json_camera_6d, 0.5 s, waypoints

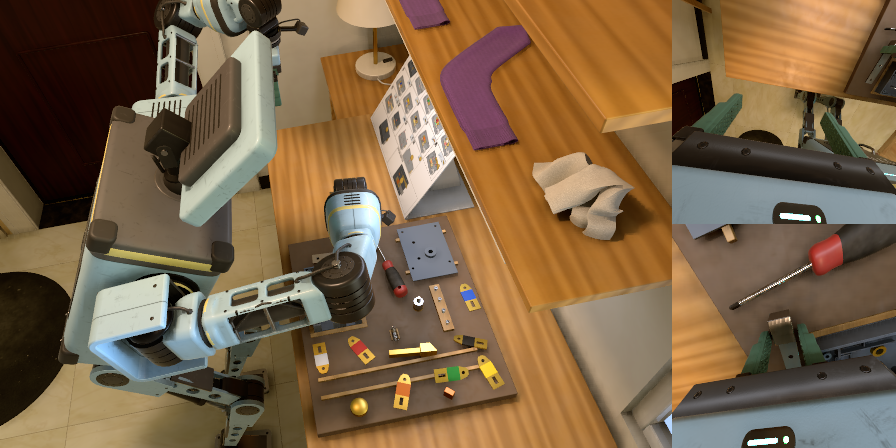R 47 65 1372, 7 63 77, 10 76 -64, 38. L -148 -338 1352, 7 63 78, 13 77 -63, 110. Base. Camera 1152, -7 -63 -78
{"right": {"position": [0.047, 0.065, 1.372], "rotation": [0.993, -0.121, 0.008, 0.098, 0.764, -0.638], "gripper": 0.038}, "left": {"position": [-0.148, -0.338, 1.352], "rotation": [0.989, -0.143, 0.023, 0.126, 0.767, -0.630], "gripper": 0.110}, "base": [0.000, 0.000, 0.000]}

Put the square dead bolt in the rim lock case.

{"right": {"position": [0.047, 0.066, 1.372], "rotation": [0.993, -0.121, 0.008, 0.098, 0.764, -0.638], "gripper": 0.018}, "left": {"position": [-0.148, -0.338, 1.352], "rotation": [0.989, -0.143, 0.023, 0.126, 0.767, -0.630], "gripper": 0.110}, "base": [0.000, 0.000, 0.000]}
